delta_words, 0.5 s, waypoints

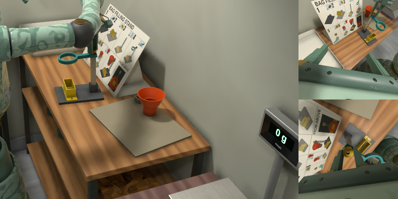R -168 794 1644, 2 100 1, -39 2 -92, 29. L -464 695 1937, 72 63 -27, -39 4 -92, 110. Camera 1003, 4 52 85, 100 -8 0

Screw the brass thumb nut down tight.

R right 1 up 1 tipaway 1 cw 62 tipleft 1 close 5 L right 0
